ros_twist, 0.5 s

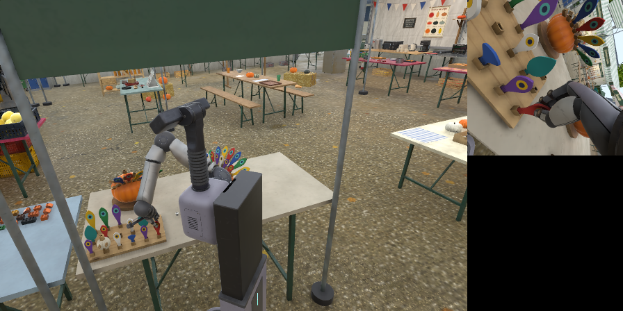R 365 -51 97, -19 -19 -96, 70 -71 0, 0, tips 13 32 104, 20 43 105, 4 43 104, -8 34 52. Base. Camera -431 710 936, 39 -81 -43, -91 -41 -5

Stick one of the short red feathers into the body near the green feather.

twist: {linear: {x: 0.065, y: -0.077, z: 0.182}, angular: {x: 0.05, y: -0.13, z: 0.06}}
gripper: {position: 0.000}
thumb: {thumb_x: 0.000, thumb_y: 0.000, thumb_z: 0.000}
index: {index_x: 0.001, index_y: 0.003, index_z: 0.000}
middle: {middle_x: 0.000, middle_y: 0.000, middle_z: 0.000}
ring: {ring_x: 0.000, ring_y: 0.000, ring_z: -0.004}
cmd_vel: {linear: {x: 0.000, y: 0.000}, angular: {z: 0.000}}
